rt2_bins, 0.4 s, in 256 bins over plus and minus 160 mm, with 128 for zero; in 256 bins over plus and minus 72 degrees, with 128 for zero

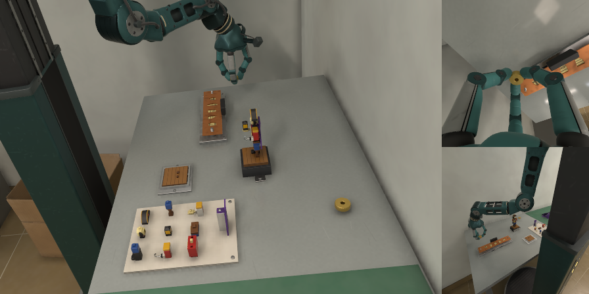R 353 253 82, 0 0 -100, -93 -36 0, 17, tips 0 -15 152, 15 9 152, -15 9 152. Base. Camera 287 -851 622, -1 81 -58, 99 -8 -12

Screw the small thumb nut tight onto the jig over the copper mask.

0 84 142 126 128 128 168 250 128 128 128 128 128 128 128 128 128 128 128 128
